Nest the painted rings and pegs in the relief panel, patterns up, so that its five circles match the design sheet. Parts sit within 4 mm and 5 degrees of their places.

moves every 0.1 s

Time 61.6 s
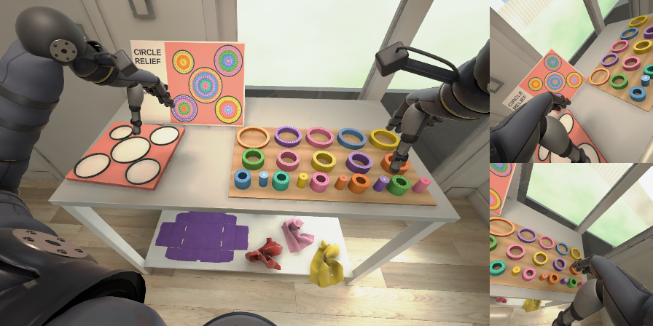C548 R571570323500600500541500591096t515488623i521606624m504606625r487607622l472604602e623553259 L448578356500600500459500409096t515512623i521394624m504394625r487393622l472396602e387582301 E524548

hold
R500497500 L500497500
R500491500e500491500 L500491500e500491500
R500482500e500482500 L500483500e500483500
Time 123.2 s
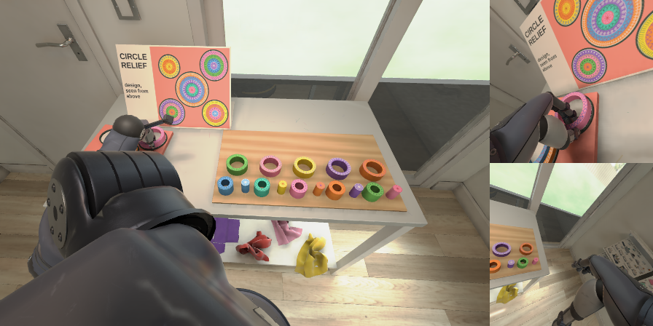C552 R603569286500600500576500565096t515488623i521606624m504606625r487607622l472604602e623551206 L417645384497599511542511410007t515466624i524445626m506443625r490458556l478459551e412615279 E549552

hold
L501500500t502486496i498508497m500506497
L501501499t501495499i499503499m500502499
Lt500501500i500499500m500499500
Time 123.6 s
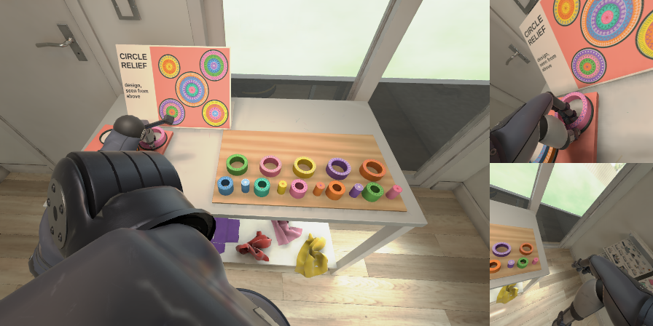C552 R603569286500600500576500565096t515488623i521606624m504606625r487607622l472604602e623551206 L417646384497599511542511410008t515467625i524445626m506443625r490458556l478459551e412615279 E549552

L500502499t500502500i500498500m500498500
L500502500t500503500i500497500m500497500
Lt500504500i500496500m500496500
Lt500507500i500489500m500492500r500500503l500500503
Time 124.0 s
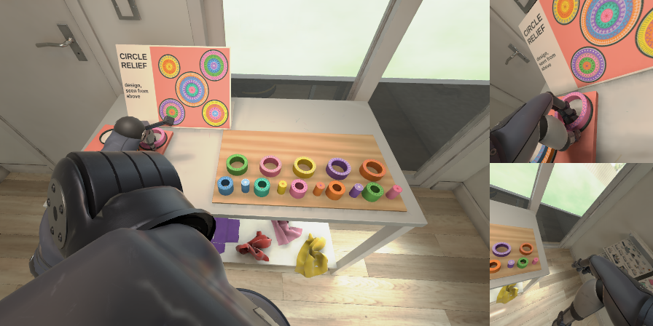C552 R603569286500600500576500565096t515488623i521606624m504606625r487607622l472604602e623551206 L417646384497599511542511410015t515470625i524441626m506439626r490458556l478459551e412615279 E549552

Lt500504500i500491500r500501504l500501503
Lr500500505l501502506
L500499500r500500504l500501503
L500491500r500500504
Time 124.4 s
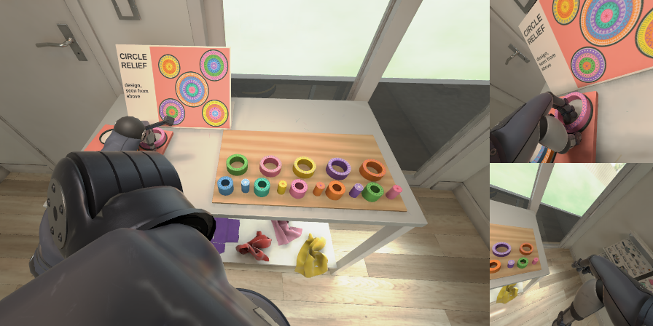C552 R603569286500600500576500565096t515488623i521606624m504606625r487607622l472604602e623551206 L417646384497599511542511410027t515474625i524432626m506433626r490458561l478460556e412615279 E549552

L502481500499500500500r500500502l500500502
L517479501499504499500r500500502e493493510
L538484502499509499500m500499500e496495513
L552492502498512500500t500509500i499491500m500491500r500501501l501500501
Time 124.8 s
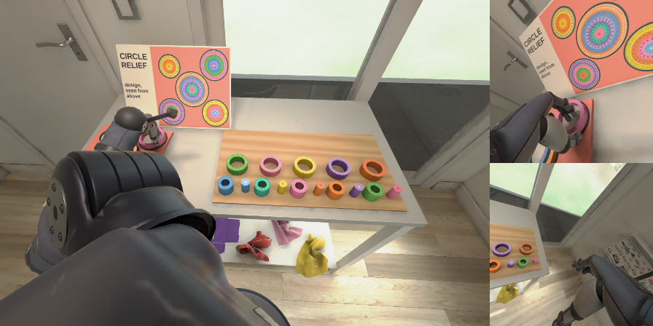C552 R603569286500600500576500565096t515488623i521606624m504606625r487607622l472604602e624551206 L425639385499599510536510407027t515474625i524432626m506432626r490458564l478460558e410613283 E549552

L556496502498513500500t500517500i499483500m500483500r500501501l501500501
L557499500499514500500t500524500i500477499m500477500
L557499499499515500500t500522499i500479499m500479499r500501501l500500501
L557499497499515500500
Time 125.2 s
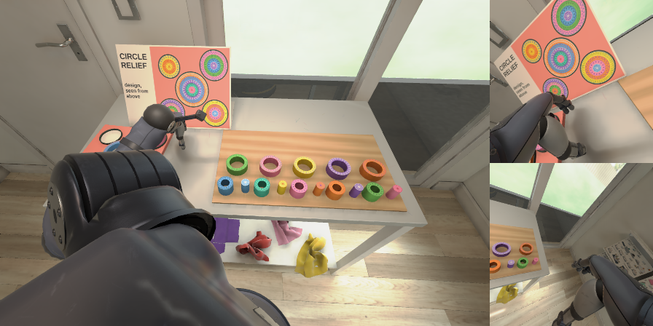C552 R603569286500600500576500565096t515488623i521606624m504606625r487607622l472604602e623551206 L450638385500600508517508402074t514498625i524408626m506408626r490459565l479460559e413614290 E549552

L557499497499515500500t501506500m500494500e506499523
L557500495499515499500i500499500e507499525
L556499494498515499500e510500526
L556499492498516500500
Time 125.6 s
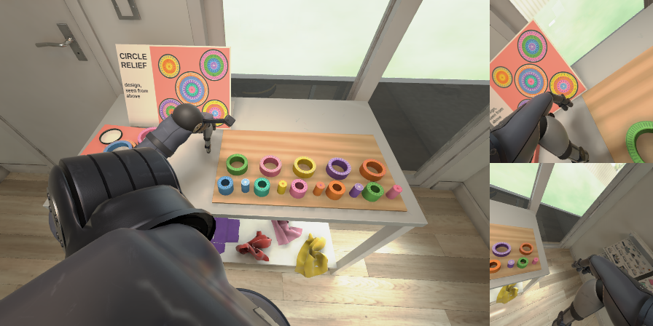C552 R603569286500600500576500565096t515488623i521606624m504606625r487607622l472604602e623551206 L474638383502600506495506400086t515504625i524403625m506402626r490460566l478460559e416614301 E549552

L556499491499516500500
L556499490499515500500
L556499489499515500500
L555499488499516500500
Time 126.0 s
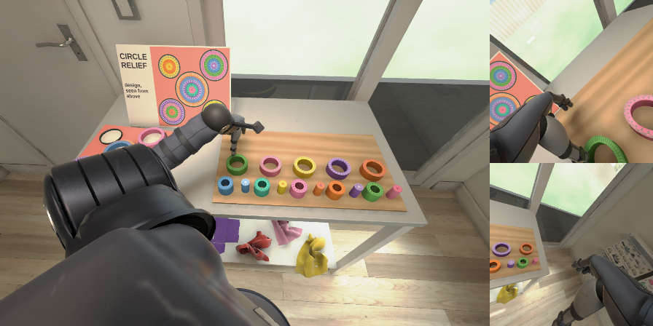C552 R603569286500600500576500565096t515488623i521606624m504606625r487607622l472604602e624551206 L498637379501600504472505404086t515504625i524403625m506402626r490460566l478460559e425615313 E549552

L555499486499516500500
L555499485499515500500
L555499483499515500500
L555499482499515500500
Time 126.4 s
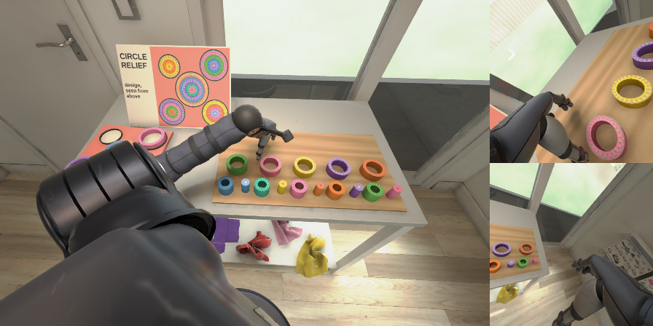C552 R603569286500600500576500565096t515488623i521606624m504606625r487607622l472604602e624551206 L522637372501600503451503413086t515504625i524403625m506402626r490460566l478460559e438617322 E549552

L554500481499514500500
L551500481499513500500
L547499481499512500500
L539500484499510500500
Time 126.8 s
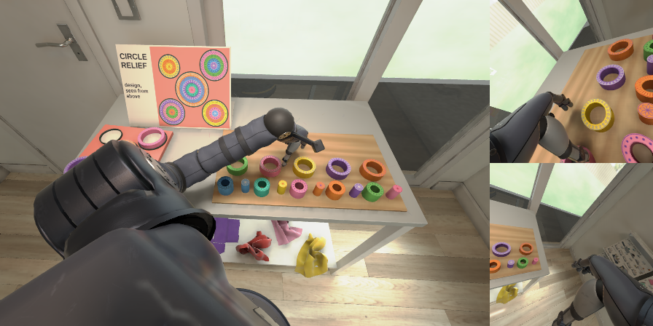C552 R603569286500600500576500565096t515488623i521606624m504606625r487607622l472604602e623551206 L543637364500600501435501424086t515504625i524403625m506402626r490460566l478460559e455619327 E549552

L530501487499508500500
L517501492499505500500
L506501497
hold
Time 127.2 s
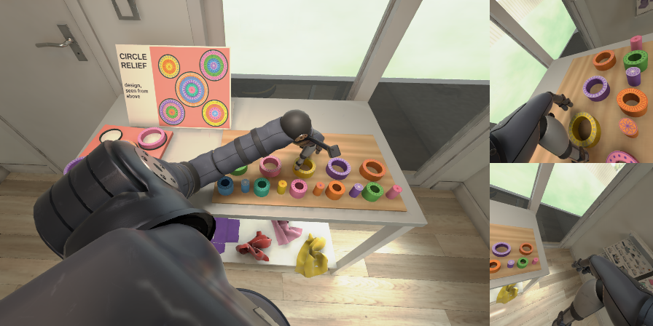C552 R603569286500600500576500565096t515488623i521606624m504606625r487607622l472604602e623551206 L552638360499600500429500430086t515504625i524403625m506402626r490460566l478460559e462620327 E549552

hold
L500509500
L500519500
L500522500
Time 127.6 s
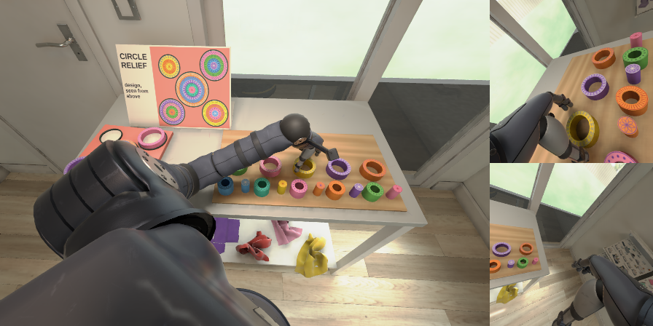C552 R603569286500600500576500565096t515488623i521606624m504606625r487607622l472604602e623551206 L552642360500600500429500430086t515504625i524403625m506402626r490460566l478460559e461621326 E549552

L500518500
L500510500
L499504500
hold
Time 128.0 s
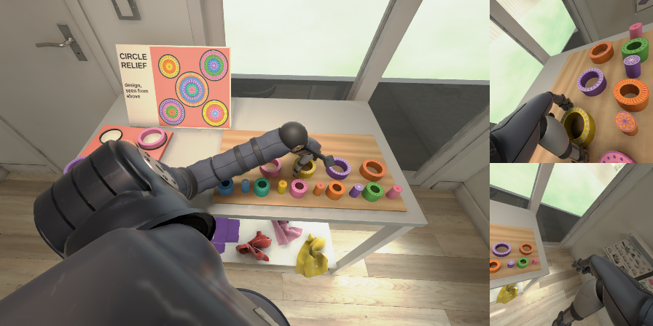C552 R603569286500600500576500565096t515488623i521606624m504606625r487607622l472604602e623551206 L552647360500600500429500430086t515504625i524403625m506402626r490460566l478460559e460622324 E549552

Lt500497500i500504500m500504500
Lt500489500i500511500m500511500
Lt500492500i500507500m500506500
Li500502500
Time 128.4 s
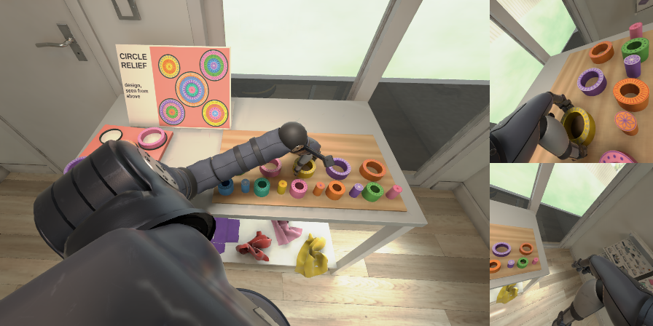C552 R603569286500600500576500565096t515488623i521606624m504606625r487607622l472604602e623551206 L552647360500600500429500430071t516496625i524411625m506411626r490460566l478460559e460622324 E549552

Lt500490500i500505500m500504499r500500497l501500498
Lt500482500i499510501m500509499
Lt501482499i499511500r500500497l501500497
L500499500t501480499i499513500m500510499r500500497
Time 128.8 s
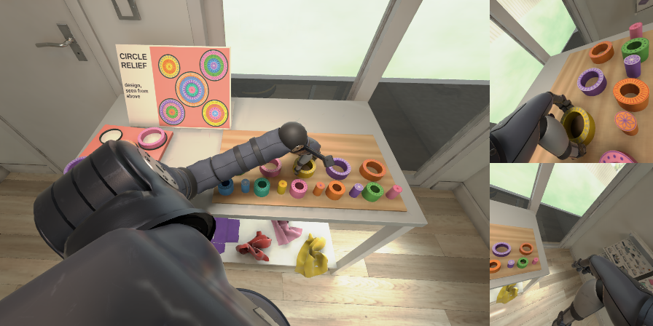C552 R603569286500600500576500565096t515488623i521606624m504606625r487607622l472604602e623551206 L552647360500600500429500429067t515494625i524411626m506412625r490460563l479460557e460622324 E549552

L500497500l500500498
L500488500r500500497l500500498
L500478500i499512500l500500498
L500468500r500499497l500499498
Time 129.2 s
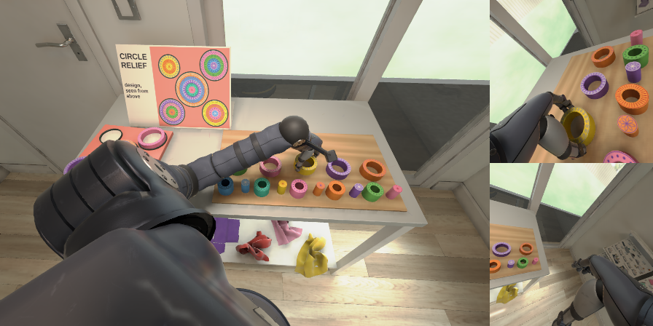C552 R603569286500600500576500565096t515488623i521606624m504606625r487607622l472604602e623551206 L552640360500600500429500429067t515494625i524412626m506412625r490460560l479460554e461621326 E549552

L500464499
L500476499r500499498l500499498
hold
hold
Lt502480499r500499499l500499499
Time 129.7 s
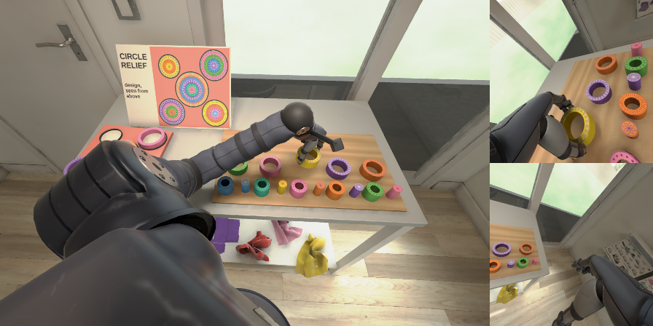C552 R603569286500600500576500565096t515488623i521606624m504606625r487607622l472604602e623551206 L552632360500600500429500429067t515494625i524412626m506412625r490459557l478459552e464619329 E549552

L498500501
L487500505500497500500
L474500510500495500500r499499499
L461500514500492500500
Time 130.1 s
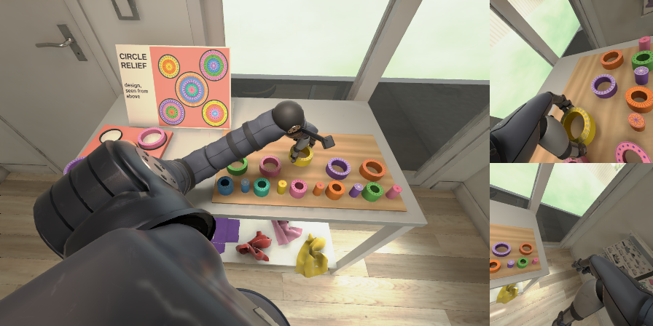C552 R603569286500600500576500565096t515488623i521606624m504606625r487607622l472604602e623551206 L544632363500600500433500426067t516494625i524412626m506412625r490458556l478458551e459619329 E549552

L452500518500490500500
L448501518500490500500
L448501517500489500500
L448501517500488500500
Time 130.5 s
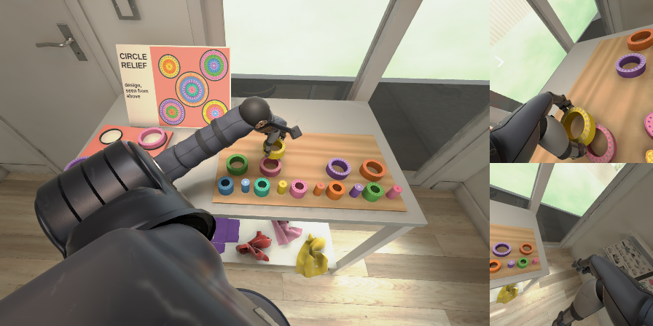C552 R603569286500600500576500565096t515488623i521606624m504606625r487607622l472604602e624551206 L523632371501600500446500416067t516494625i524412626m506412625r490458556l478458551e441616325 E549552

L448501517500488500500
L447501516500488500500
L447501515500488501500
L447500515500488501500
